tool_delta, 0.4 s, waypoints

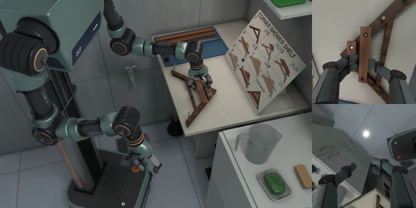R -68 933 521, 22 97 -11, -79 25 56, 36, tips 0 -27 145, 12 26 147, -12 26 147. L 163 1051 1006, 18 98 4, -97 18 -16, 26, tips 0 21 145, 12 -22 147, -12 -22 147. Base. Camera 1098, -4 75 66, 100 5 0

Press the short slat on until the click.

R500500500500500500501t500500500i500500500m500500500 L499515493482501501503t500503501i500499500m500499500 B500500500
